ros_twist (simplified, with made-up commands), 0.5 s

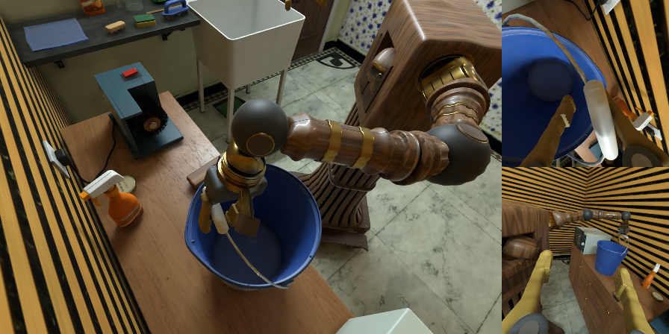R 408 -87 419, -33 94 -7, 94 32 -8, 100. L 529 616 319, 22 22 -95, 81 50 30, 36. Camera 482 793 745, 1 -58 -82, -99 -14 8

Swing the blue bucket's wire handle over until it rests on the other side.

right_twist: {linear: {x: 0.000, y: 0.000, z: 0.000}, angular: {x: 0.00, y: 0.00, z: 0.00}}
right_gripper: {position: 0.100}
left_twist: {linear: {x: 0.055, y: 0.035, z: -0.118}, angular: {x: -0.02, y: 0.03, z: 0.00}}
left_gripper: {position: 0.058}
